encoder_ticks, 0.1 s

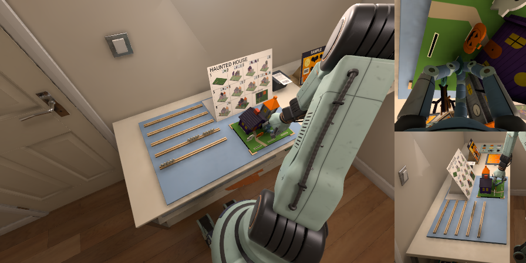R joints 56 33 118 60 21 -110, 292 -377 50, 29 -6 -95, 96 0 29, 1, tips 0 -10 146, 6 5 146, -6 5 146. Torso joints 271. Base. Camera 37 178 709, 51 -26 -82, -45 -89 0
2680,2425,3389,2732,2290,795,1,0,-10,146,6,5,146,-6,5,146,271,0,0,2048

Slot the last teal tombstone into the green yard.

2680,2424,3388,2730,2291,798,1,0,-9,144,5,3,144,-5,3,144,271,0,0,2048
